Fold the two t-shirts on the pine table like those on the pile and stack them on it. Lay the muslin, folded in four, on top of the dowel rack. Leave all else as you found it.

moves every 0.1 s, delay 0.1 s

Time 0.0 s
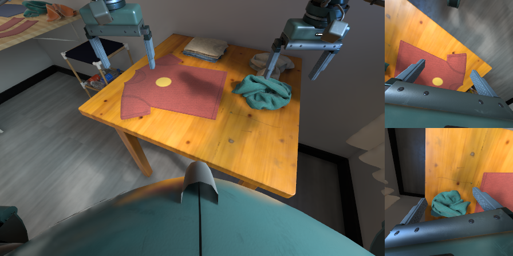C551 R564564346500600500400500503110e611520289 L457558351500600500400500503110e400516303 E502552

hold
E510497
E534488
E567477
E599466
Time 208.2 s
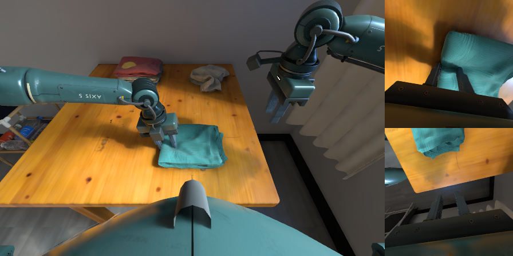C548 R552576331500600500500500600030e613532290 L478612333515599500599485500037e403535305 E500548

L503502500
L503502500500500501494
L503502499
L503502499500500500494
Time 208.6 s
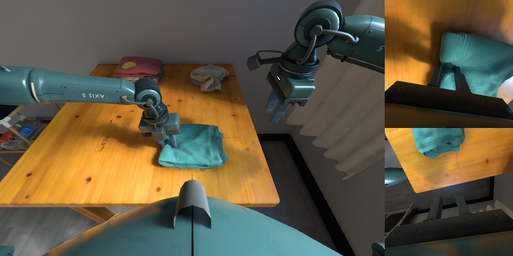C548 R552576331500600500500500600030e614532290 L479612333514599500599486500026e405535306 E500548

L503502499
L503503499500500501494
L503503499
L501503500499500501495
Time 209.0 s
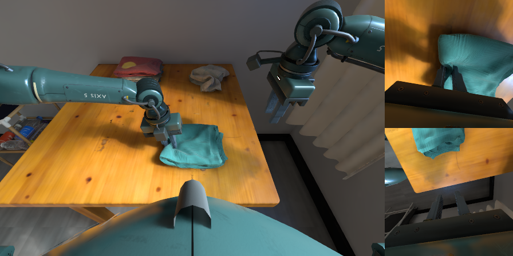C548 R552576331500600500500500600030e614532290 L480612333515599501599485500016e406535307 E500548

L501503500
L500503499500501500496
L500503499
L500503499500500501497
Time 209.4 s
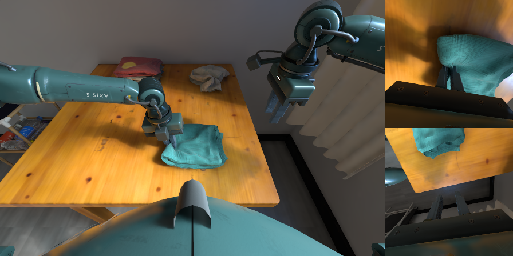C548 R552576331500600500500500600030e613532290 L481612333515599500599485500008e406535307 E500548

hold
hold
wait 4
L500502499
L502493499499500502500
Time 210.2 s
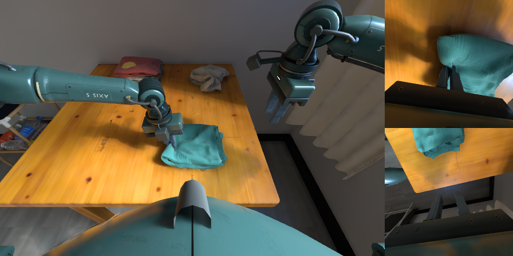C548 R552576331500600500500500600030e614532290 L481612333514599500599486500007e406535307 E500548

L505483499499500504500
L507477500500500504500
L507476500501500504500
L507476500500500504500
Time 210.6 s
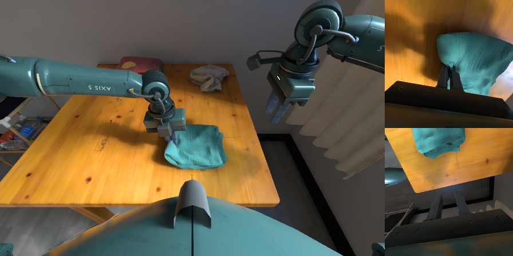C548 R552576331500600500500500600030e613532290 L483606333510600500600490500007e409531308 E500548

L507476500500500505500
L507474501500500505500
L507472501500500504500
L507471501500500504500
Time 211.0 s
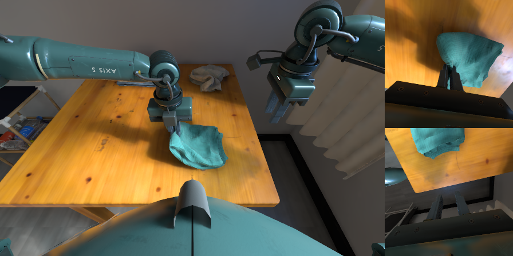C548 R552576331500600500500500600030e613532290 L486595333503600500600497500007e414525309 E500548

L507470500500500504500
L507469501500500504500e512480499
L507469502500500504500e514480499
L506469502500500504500
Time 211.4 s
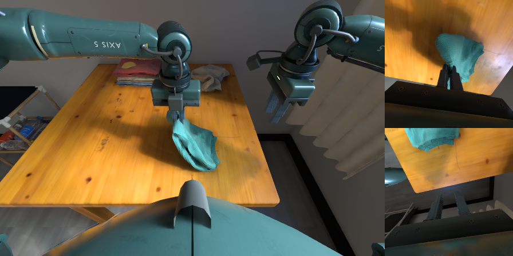C548 R552576331500600500500500600030e614532290 L489582333498600500600502500007e419518310 E500548

L504468502500501504500
L501467504500506505500
L498466505500511505500
L496467506501513505500
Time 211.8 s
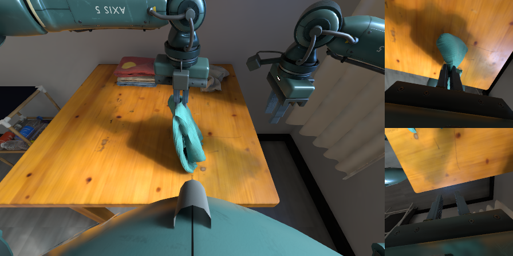C548 R552577331500600500500500600030e614532290 L491569335492600501600508496007e424511309 E500548

L493467507501514506500
L491467507501515506500
L491469507501515506500
L491477507501515505500e502483491
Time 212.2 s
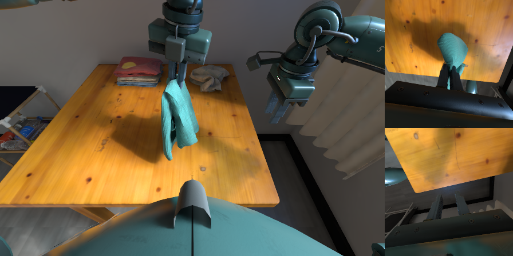C548 R552577331500600500500500600030e613532290 L488554337484599504596516476007e427504307 E500548

L492485506502516504500e499482490
L493491504502517503500e494489492
L493493504503518502500
L493495504502518502500
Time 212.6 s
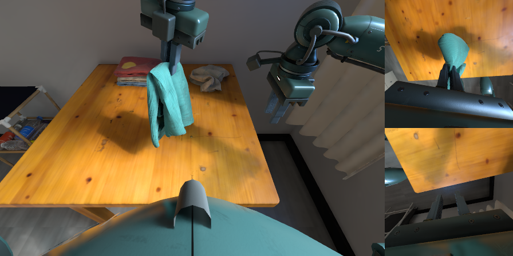C548 R552576331500600500500500600030e614532290 L485546340480597511586523455007e427498303 E500548

L493495504502517502500
L493497504502517501500
L493497504502517501500
L492497504502517502500
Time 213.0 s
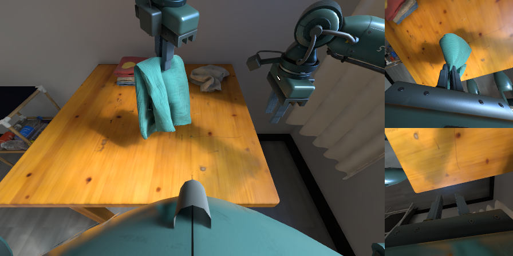C548 R552576331500600500500500600030e614532290 L481544342483596520569527433007e421498302 E500548

L492497504503517502500
L492498504502517501500
L492498504502517501500
L492498504502517502500
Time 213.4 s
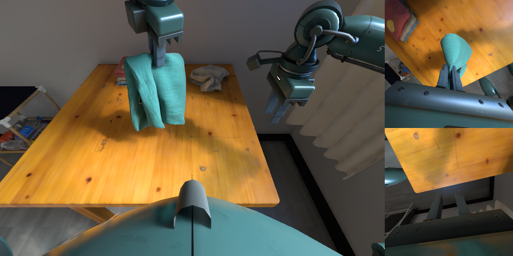C548 R552576331500600500500500600030e614532290 L478543343486595527552530420007e416499301 E500548

L492497504502517502500
L493497504502517502500
L493497504502518502500
L492497504502517502500
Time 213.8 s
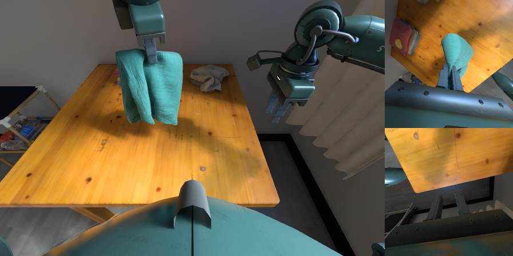C548 R552576331500600500500500600030e614532290 L475542345491594533529534411007e410501299 E500548

L492498504502516501500e486502493
L496499502502510501500e491500495
hold
hold
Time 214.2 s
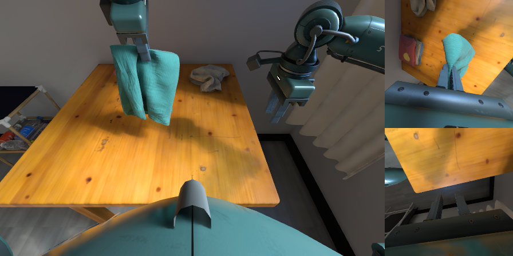C548 R552576331500600500500500600030e614532290 L472541346497593538508538408007e405502297 E500548

hold
hold
hold
hold
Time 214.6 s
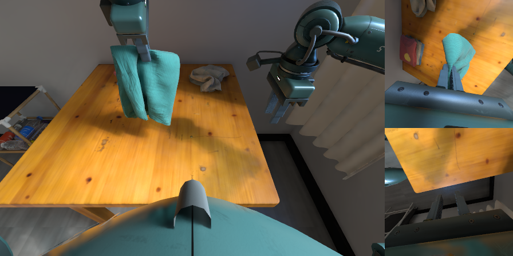C548 R552577331500600500500500600030e614532290 L472541346496593538508538408007e405502297 E500548

hold
hold
L500500500500501500500
hold
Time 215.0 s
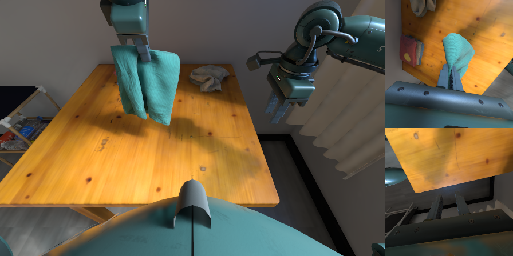C548 R552577331500600500500500600030e614532290 L472541346496593538508538408007e405502297 E500548

hold
hold
hold
hold
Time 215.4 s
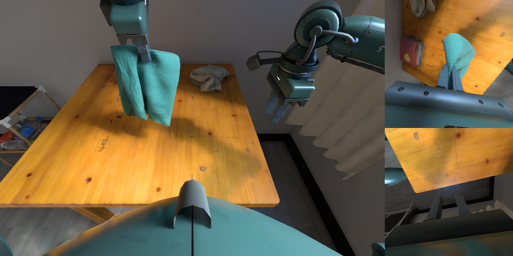C548 R552577331500600500500500600030e614532290 L472541346497593538508538408007e405502297 E500548

hold
hold
hold
hold
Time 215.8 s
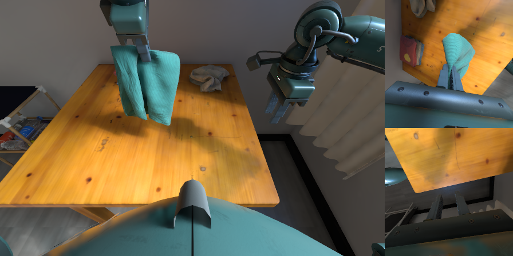C548 R552577331500600500500500600030e614532290 L472541346497593538508538408007e405502297 E500548

hold
hold
hold
hold
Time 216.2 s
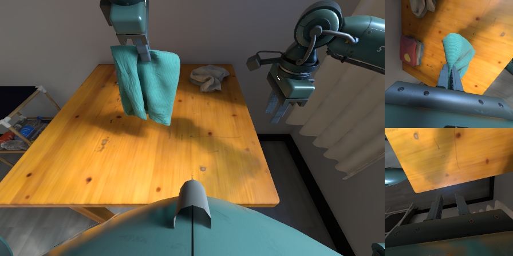C548 R552577331500600500500500600030e614532290 L472541346497593538508538408007e405502297 E500548

hold
hold
hold
hold
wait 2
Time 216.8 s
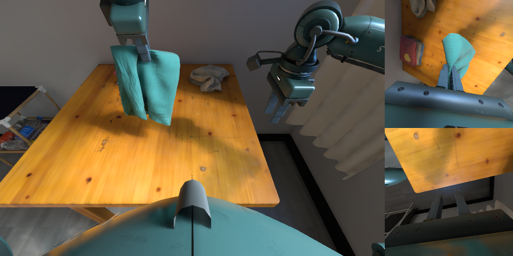C548 R552577331500600500500500600030e614532290 L472541346497593538508538408007e405502297 E500548

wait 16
B500502500
B500506500
B499509500
B499512500
B499515500
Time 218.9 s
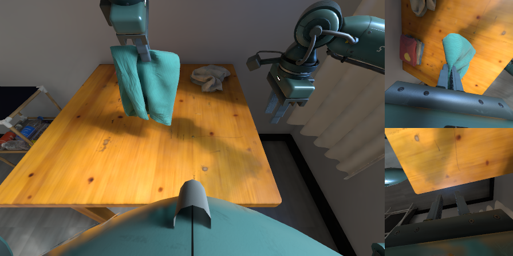C548 R552577331500600500500500600030e613532290 L472541346497593538508538408007e404502297 E500548

B499518500
B498521500
B498523499
B498525499
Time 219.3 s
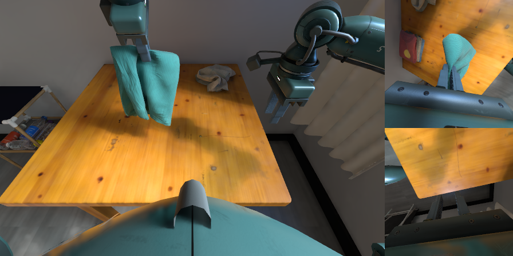C548 R552577331500600500500500600030e613532290 L472541346497593538508538408007e405502297 E500548

B498527500
B498530500
B498532500
B498534499
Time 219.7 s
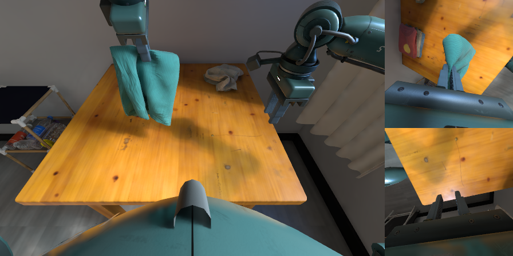C548 R552577331500600500500500600030e613532290 L472541346497593538508538408007e405502297 E500548

B497535499
B497537499
B497538500
B497539500
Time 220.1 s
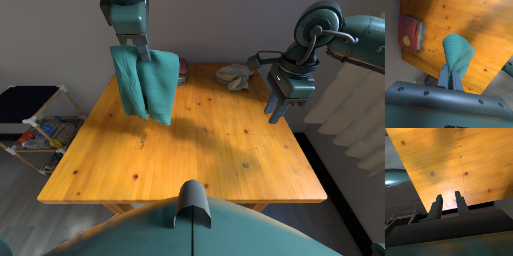C548 R552577331500600500500500600030e613532290 L472541346497593538508538408007e405502297 E500548

B497539500
B497539499
B498540499
B498540500
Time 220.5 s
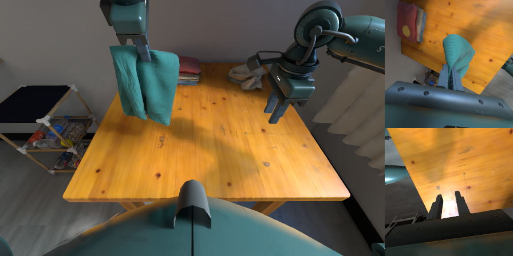C548 R552577331500600500500500600030e614532290 L472541346497593538508538408007e405502297 E500548

B497539500
B497538499
R501500500 B497538499
B497537500
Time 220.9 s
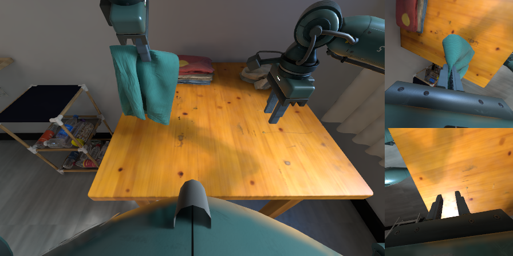C548 R552577331500600500500500600030e614532290 L472541346497593538508538408007e405502297 E500548

B497535500
B498533500
B498532499
B498530499
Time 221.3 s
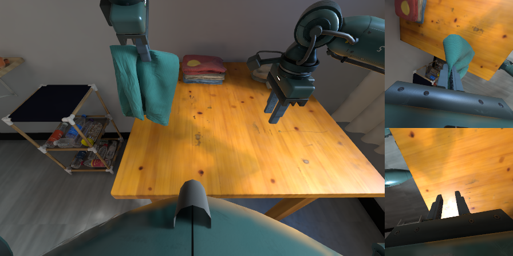C548 R552577331500600500500500600030e614532290 L472541346497593538508538408007e405502297 E500548

B498528500
L500499500 B498526500
B498523500
B498521500
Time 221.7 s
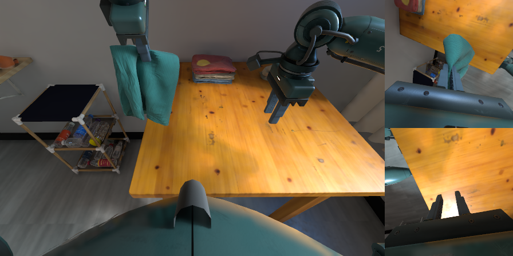C548 R552577331500600500500500600030e614532290 L472541346497593538508538408007e405502297 E500548

B499518500
B499515499
B499512499
B499509500
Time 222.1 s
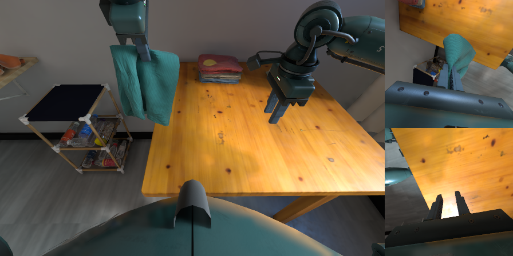C548 R552577331500600500500500600030e614532290 L472541346497593538508538408007e405502297 E500548

B500506500
hold
B500502499
B499504495
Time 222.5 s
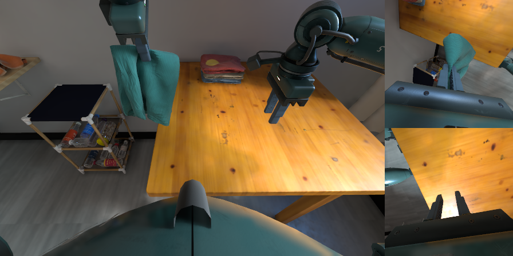C548 R552577331500600500500500600030e614532290 L472541346497593538508538408007e405502297 E500548

B498508489
B497512484
B497516479
B497519474
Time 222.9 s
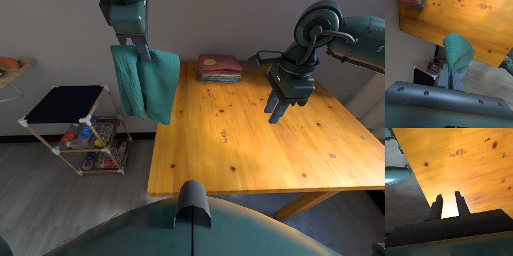C548 R552577331500600500500500600030e613532290 L472541346497593538508538408007e405502297 E500548

B496522470
B495525466
B495528462
B495531458
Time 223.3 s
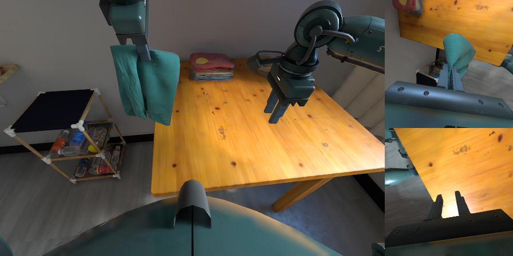C548 R552577331500600500500500600030e613532290 L472541346497593538508538408007e405502297 E500548

B494534455
B494535453
B494536451
B494537449
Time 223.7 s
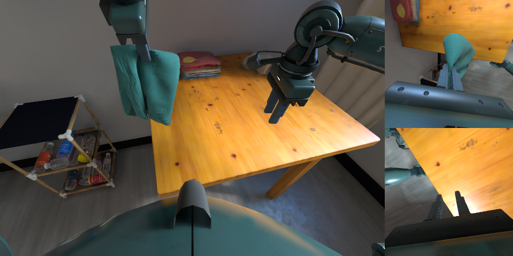C548 R552577331500600500500500600030e614532290 L472541346497593538508538408007e405502297 E500548

B494539448
B494540447
B493539447
B493539447
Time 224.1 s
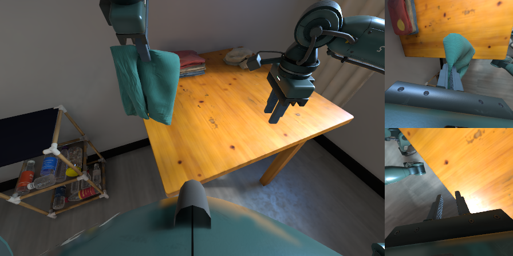C548 R552577331500600500500500600030e614532290 L472541346497593538508538408007e405502297 E500548

B494538449
B494537450
B494536452
B494534454
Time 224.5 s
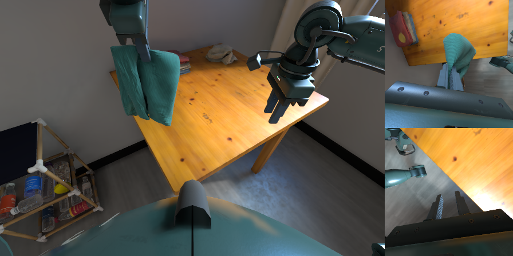C548 R552577331500600500500500600030e614532290 L472541346497593538508538408007e405502297 E500548

B495532457
B495529461
B495526464
B496523468
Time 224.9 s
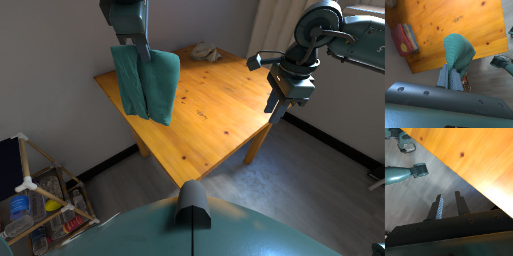C548 R552577331500600500500500600030e614532290 L472541346497593538508538408007e405502297 E500548

B496520472
B497517477
B497513482
B498510487
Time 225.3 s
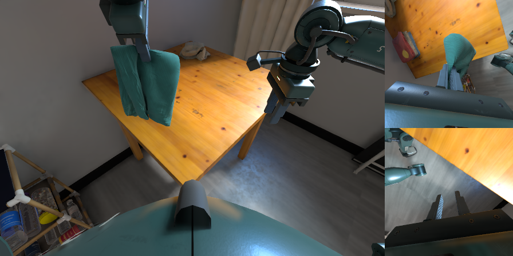C548 R552577331500600500500500600030e614532290 L472541346497593538508538408007e405502297 E500548

B499506492
hold
B500502497
B501505493
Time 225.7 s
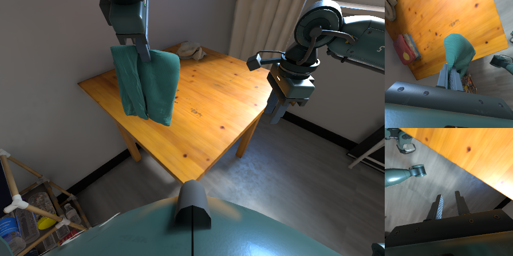C548 R552577331500600500500500600030e614532290 L472541346497593538508538408007e405502297 E500548

B502509487
B503513482
B503517477
B503520472
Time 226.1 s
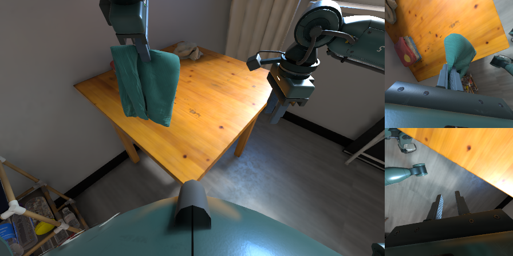C548 R552577331500600500500500600030e613532290 L472541346497593538508538408007e405502297 E500548

B504523468
B505526464
B506529460
B507531457
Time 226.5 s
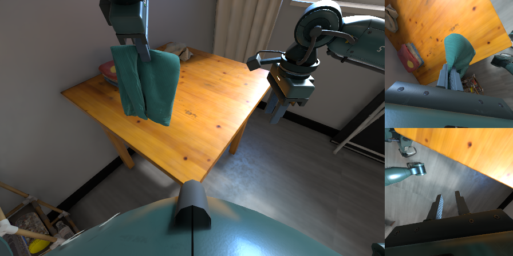C548 R552577331500600500500500600030e613532290 L472541346497593538508538408007e405502297 E500548

B507533454
B508535451
B508536449
B508537448
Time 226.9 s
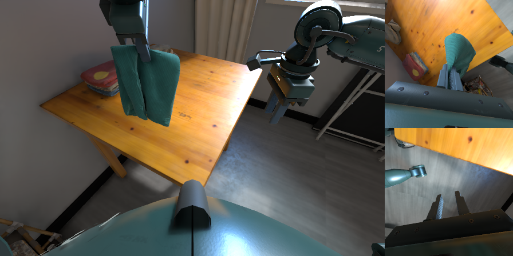C548 R552577331500600500500500600030e614532290 L472541346497593538508538408007e405502297 E500548

B508538447
B508538446
B509538446
B509538447
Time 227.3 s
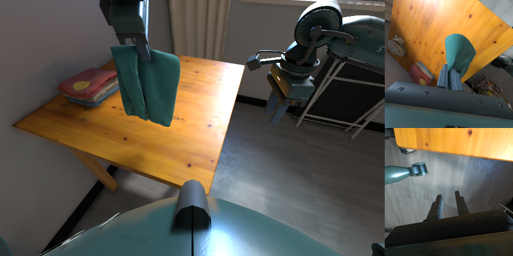C548 R552577331500600500500500600030e614532290 L472541346497593538508538408007e405502297 E500548

B508537448
B508536449
B508535450
B507534452
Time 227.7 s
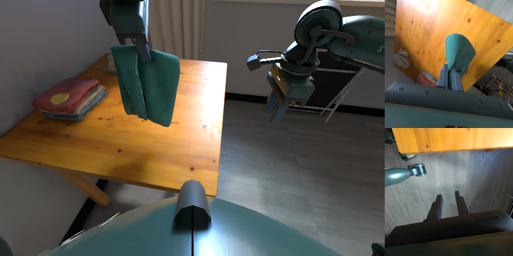C548 R552576331500600500500500600030e614532290 L472541346497593538508538408007e405502297 E500548

B506532456
B506530459
B506526463
B505523466
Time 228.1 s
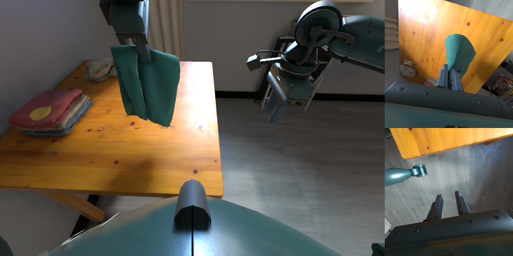C548 R552576331500600500500500600030e614532290 L472541346497593538508538408007e405502297 E500548

B504521470
B503518475
B503514481
B502511486
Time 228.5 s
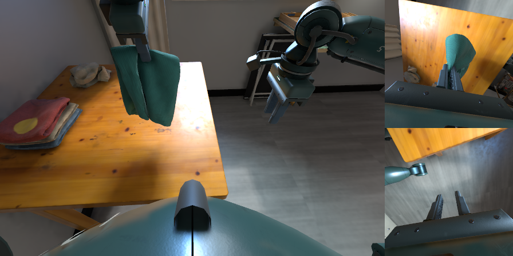C548 R552576331500600500500500600030e614532290 L472541346497593538508538408007e405502297 E500548

B501507490
hold
hold
hold
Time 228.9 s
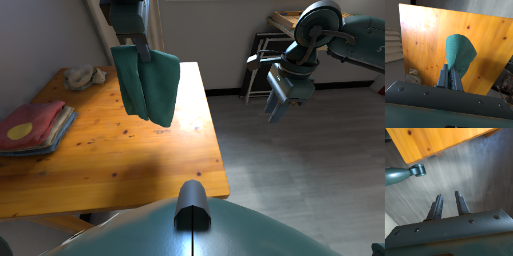C548 R552576331500600500500500600030e614532290 L472541346497593538508538408007e405502297 E500548

hold
hold
hold
hold
